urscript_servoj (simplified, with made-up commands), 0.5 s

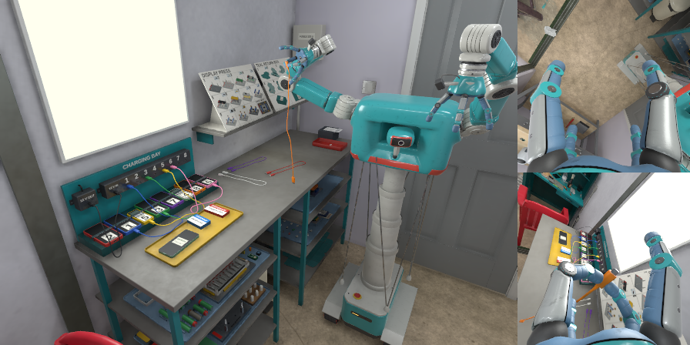R joints 86 102 -17 127 -106 111 -27, 334 -446 586, 82 -46 -34, -49 -87 0, 7, tips 0 -10 110, 75 0 122, 0 10 110, -76 0 122. L joints 127 36 -104 31 -52 113 -69, 535 219 489, 1 -1 -100, 0 -100 1, 126, tips 0 73 123, 73 0 123, 0 -73 123, -73 0 123. Torso joints 514. Base. Camera 1553 239 741, -75 -51 -42, -56 83 -2
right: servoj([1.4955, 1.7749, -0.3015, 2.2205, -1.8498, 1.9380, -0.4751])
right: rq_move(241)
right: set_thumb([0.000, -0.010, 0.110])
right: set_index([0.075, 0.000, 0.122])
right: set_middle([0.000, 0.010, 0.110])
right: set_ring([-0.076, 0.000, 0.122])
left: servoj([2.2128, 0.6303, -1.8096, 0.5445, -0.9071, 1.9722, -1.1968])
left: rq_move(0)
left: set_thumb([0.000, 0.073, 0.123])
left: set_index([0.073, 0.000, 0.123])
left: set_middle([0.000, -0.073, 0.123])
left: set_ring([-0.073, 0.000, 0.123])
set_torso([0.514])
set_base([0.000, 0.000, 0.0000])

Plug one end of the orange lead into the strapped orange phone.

right: servoj([1.4951, 1.7678, -0.3064, 2.2173, -1.8568, 1.9387, -0.4766])
right: rq_move(255)
right: set_thumb([0.000, 0.000, 0.102])
right: set_index([0.076, 0.000, 0.121])
right: set_middle([0.000, -0.007, 0.096])
right: set_ring([-0.075, 0.000, 0.122])
left: servoj([2.2057, 0.6135, -1.8117, 0.5109, -0.9106, 1.9807, -1.2131])
set_base([-0.054, 0.000, 0.0034])
